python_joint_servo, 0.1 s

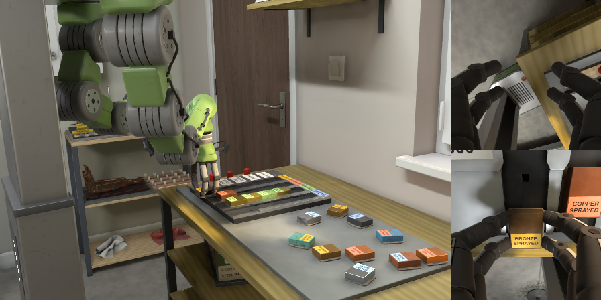R joints -51 22 20 63 132 133 -83, 395 200 49, -1 0 -100, -7 -100 0, 34, tips 19 -25 146, 18 26 146, -18 25 146, -18 -25 146. L joints 42 -29 83 59 119 149 -135, 358 444 132, 0 0 -100, 84 -54 0, 58, tips 18 38 147, 18 -37 147, -18 -37 147, -18 36 147. Torso joints 729. Base. Camera -228 -1062 498, 47 85 -23, 87 -49 -4
right.servo_j([-0.897, 0.389, 0.344, 1.093, 2.296, 2.318, -1.455])
right.gripper.move(0.034)
right.move_thumb(0.019, -0.025, 0.146)
right.move_index(0.018, 0.026, 0.146)
right.move_middle(-0.018, 0.025, 0.146)
right.move_ring(-0.018, -0.025, 0.146)
left.servo_j([0.725, -0.513, 1.454, 1.034, 2.080, 2.595, -2.355])
left.gripper.move(0.058)
left.move_thumb(0.018, 0.038, 0.147)
left.move_index(0.018, -0.037, 0.147)
left.move_middle(-0.018, -0.037, 0.147)
left.move_ring(-0.018, 0.036, 0.147)
torso.move(0.729)
base.move(0.000, 0.000, 0.000)

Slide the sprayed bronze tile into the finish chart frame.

right.servo_j([-0.852, 0.465, 0.304, 1.026, 2.334, 2.260, -1.461])
right.gripper.move(0.019)
right.move_thumb(0.019, -0.008, 0.140)
right.move_index(0.018, 0.001, 0.138)
right.move_middle(-0.018, 0.001, 0.138)
right.move_ring(-0.018, -0.001, 0.138)
left.move_thumb(0.018, 0.037, 0.147)
left.move_ring(-0.018, 0.037, 0.147)
